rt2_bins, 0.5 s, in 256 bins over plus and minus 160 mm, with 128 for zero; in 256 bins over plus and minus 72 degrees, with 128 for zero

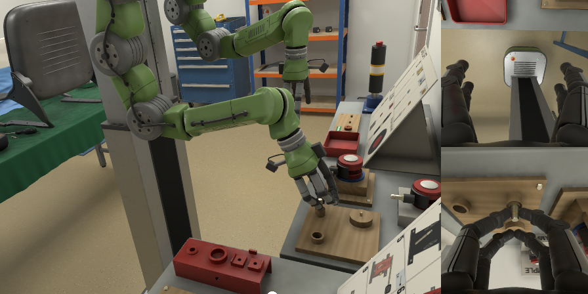R 497 -170 57, 47 0 -88, -1 100 -1, 8, tips 19 -11 147, 18 13 147, -18 6 147, -18 -8 147. L 361 118 168, 0 0 -100, 0 -100 0, 126, tips 18 74 147, 18 -74 147, -18 -74 147, -18 74 147. Base. Camera 601 -855 536, -42 80 -43, 90 42 -11

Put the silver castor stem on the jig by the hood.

0 127 129 146 127 128 129 255 128 142 119 128 108 114 128 108 113 128 147 113 128 128 128 128 128 128 0 128 128 128 128 128 128 128 128 128 128 128 128 128 128 128
